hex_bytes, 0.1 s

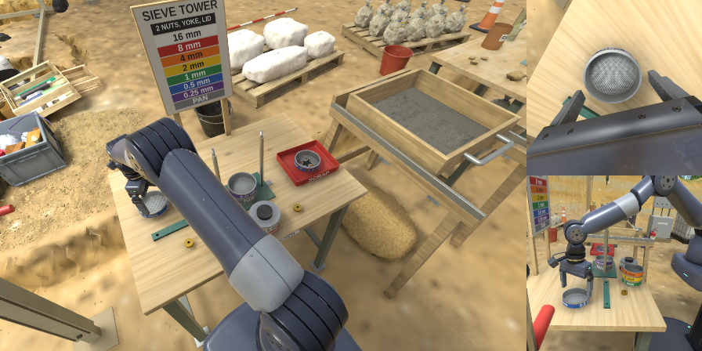R -385 722 527, 1 100 0, -1 0 100, 110. Base. Camera 779, 0 76 65, 100 0 0

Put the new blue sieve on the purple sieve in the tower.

80E7F3834800800800000800800800
